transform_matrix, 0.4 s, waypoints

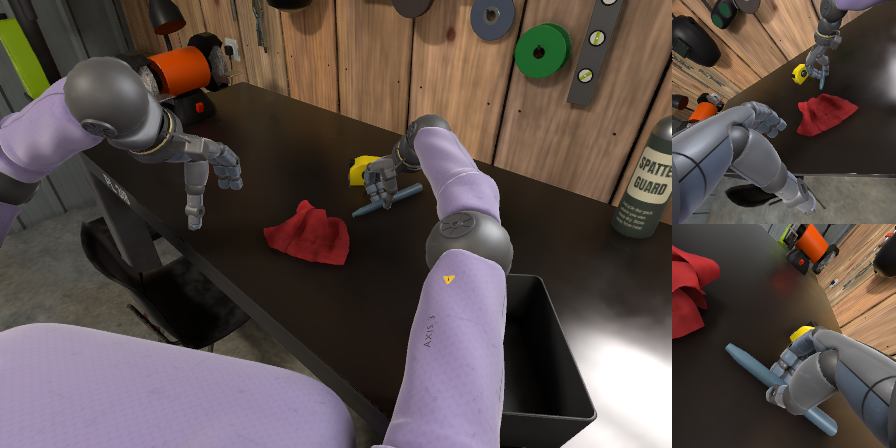R 771 -140 916, 3 3 -100, 68 73 4, 10, tips 17 20 106, 26 45 106, 7 45 106. L 475 49 1081, 0 0 -100, -100 0 0, 83, tips 17 11 104, 26 -92 107, 7 -92 107. Camera 59 -247 1382, 77 22 -59, 25 -97 -4
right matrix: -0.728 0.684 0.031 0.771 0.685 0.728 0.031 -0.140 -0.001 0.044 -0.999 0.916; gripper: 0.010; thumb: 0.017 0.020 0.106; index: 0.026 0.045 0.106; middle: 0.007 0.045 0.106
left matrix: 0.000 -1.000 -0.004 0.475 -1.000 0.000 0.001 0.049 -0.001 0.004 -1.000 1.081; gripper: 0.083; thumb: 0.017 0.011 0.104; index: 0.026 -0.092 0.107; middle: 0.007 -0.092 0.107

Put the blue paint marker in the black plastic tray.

right matrix: -0.896 0.444 0.019 0.671 0.444 0.893 0.072 -0.165 0.015 0.073 -0.997 1.033; gripper: 0.000; thumb: 0.019 0.047 0.097; index: 0.026 0.029 0.097; middle: 0.007 0.036 0.102
left matrix: 0.000 -1.000 -0.005 0.475 -1.000 0.000 0.002 0.049 -0.002 0.005 -1.000 1.080
